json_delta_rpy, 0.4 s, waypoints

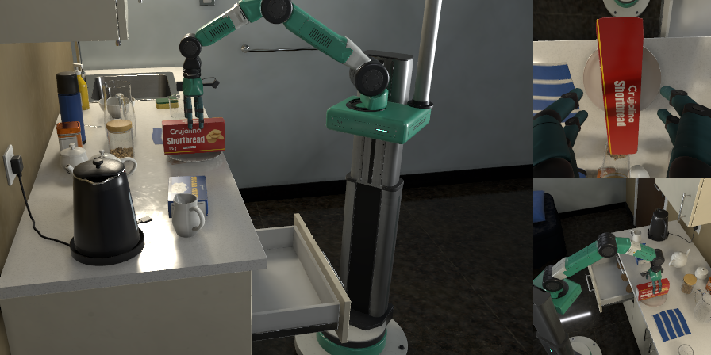R 406 -484 1045, 0 0 -100, 71 71 0, 107, tips 18 -62 147, 18 61 148, -18 61 148, -18 -61 148. Camera 1835 705 1654, -77 -48 -41, -53 85 1

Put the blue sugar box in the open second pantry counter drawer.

{"arm": {"position": {"x": 37.9, "y": 27.6, "z": 48.7}, "rotation": {"roll": -0.2, "pitch": -1.5, "yaw": 11.4}, "grip": 1.00, "thumb": {"thumb_x": 0.0, "thumb_y": -13.8, "thumb_z": -1.3}, "index": {"index_x": 0.0, "index_y": 12.8, "index_z": -0.9}, "middle": {"middle_x": 0.0, "middle_y": 12.8, "middle_z": -0.9}, "ring": {"ring_x": 0.0, "ring_y": -12.8, "ring_z": -0.9}}}
